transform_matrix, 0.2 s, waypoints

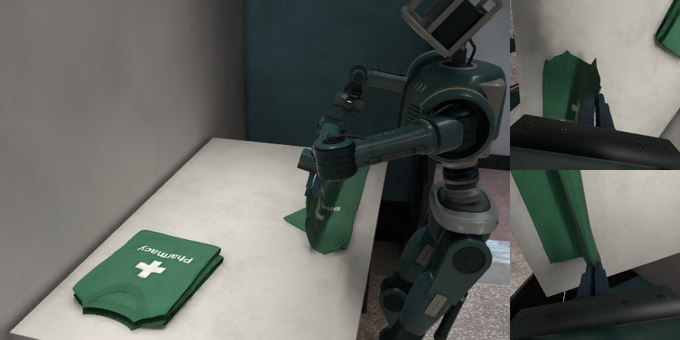R 342 -518 968, 23 -2 -97, 97 -6 23, 4. L 394 94 968, 23 -2 -97, 97 -7 23, 5. Base. Camera 256 1462 1658, 20 -89 -41, -98 -21 -1
right matrix: 0.064 0.971 0.230 0.342 0.998 -0.062 -0.017 -0.518 -0.002 0.231 -0.973 0.968; gripper: 0.004
left matrix: 0.072 0.971 0.230 0.394 0.997 -0.070 -0.019 0.094 -0.002 0.230 -0.973 0.968; gripper: 0.005
base: 0.000 0.000 0.000

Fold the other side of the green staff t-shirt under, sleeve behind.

right matrix: 0.065 0.970 0.234 0.357 0.998 -0.063 -0.017 -0.520 -0.002 0.235 -0.972 0.953; gripper: 0.000
left matrix: 0.073 0.970 0.231 0.409 0.997 -0.070 -0.019 0.093 -0.003 0.232 -0.973 0.953; gripper: 0.007
